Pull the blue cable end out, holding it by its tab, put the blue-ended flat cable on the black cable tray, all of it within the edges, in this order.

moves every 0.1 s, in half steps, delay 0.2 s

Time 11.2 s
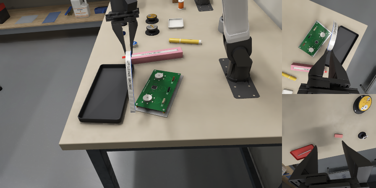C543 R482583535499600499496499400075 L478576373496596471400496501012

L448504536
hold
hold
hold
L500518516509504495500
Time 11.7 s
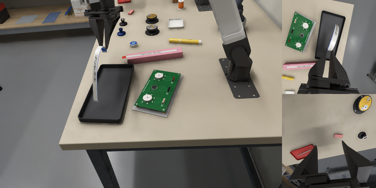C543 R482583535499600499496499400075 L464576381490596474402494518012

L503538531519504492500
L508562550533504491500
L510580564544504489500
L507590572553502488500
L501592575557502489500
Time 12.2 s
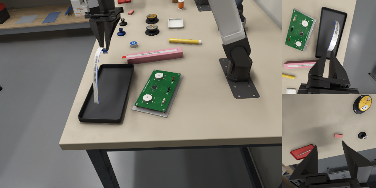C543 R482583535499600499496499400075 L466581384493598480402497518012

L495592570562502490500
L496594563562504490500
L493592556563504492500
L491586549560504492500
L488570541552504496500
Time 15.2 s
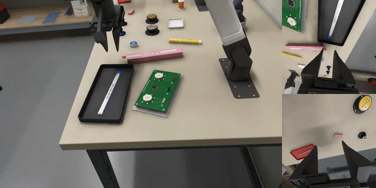C543 R482583535499600499496499400075 L467588398504598519402500520032

hold
L502498497
hold
hold
hold
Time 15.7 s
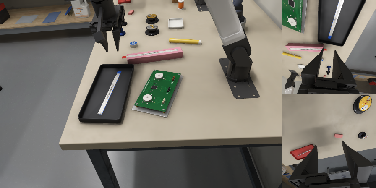C543 R482583535499600499496499400075 L467588398504598519402500520032

hold
hold
hold
hold
hold
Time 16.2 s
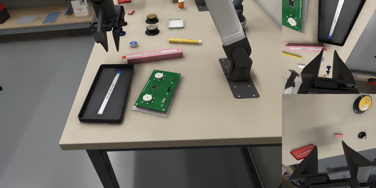C543 R482583535499600499496499400075 L467588398504598519402500520032

done
